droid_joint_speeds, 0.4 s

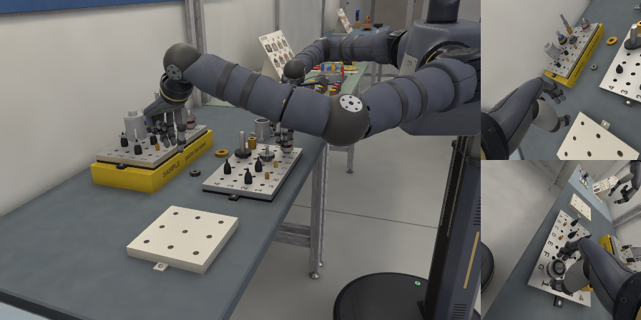R joints 82 47 -91 120 79 -50 5, 441 -57 71, 0 0 -100, 35 94 1, 49, tips 15 15 125, 24 78 126, 6 79 126, -10 42 58, -22 41 53. L joints 80 39 -52 56 85 -80 -33, 690 300 191, 0 0 -100, -70 71 0, 31, tips 15 -23 124, 24 -69 125, 6 -70 125, -10 -40 66, -22 -39 59. Torso joints 679. Base. Camera 425 1098 504, 13 -91 -40, -99 -12 -4

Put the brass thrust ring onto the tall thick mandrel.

[0.06, 0.01, 0.05, 0.01, 0.09, -0.06, -0.01, 0.46, 0.000, -0.004, 0.000, 0.000, 0.003, 0.000, 0.000, 0.002, 0.000, 0.000, -0.001, 0.012, 0.000, -0.001, 0.010, 0.00, 0.00, 0.00, 0.00, 0.00, 0.00, 0.00, 0.67, 0.000, 0.000, 0.000, 0.000, 0.000, 0.000, 0.000, 0.000, 0.000, 0.000, 0.000, 0.000, 0.000, 0.000, 0.000, 0.000, 0.000, 0.000, 0.000]
